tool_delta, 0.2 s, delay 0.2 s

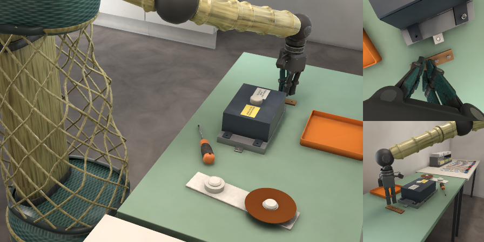R 387 831 1499, -1 100 0, -49 -1 87, 8. Camera 1701, 2 54 84, 100 -3 0

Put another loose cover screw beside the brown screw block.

R486507512500499518492
